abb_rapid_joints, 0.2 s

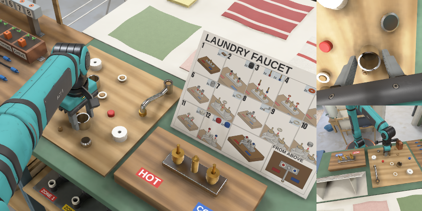R joints -23 -4 113 0 71 -59, 558 215 35, 0 0 -100, -99 13 0, 52. Camera 4 -327 873, 61 32 -72, 47 -88 0
MoveAbsJ [-23.4,-3.7,112.7,0.0,71.1,-59.0], vmax, fine, tool0;
g_MoveTo 51.7;

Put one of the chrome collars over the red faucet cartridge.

MoveAbsJ [-23.4,-3.9,112.8,0.0,70.8,-59.0], vmax, fine, tool0;
g_MoveTo 31.3;
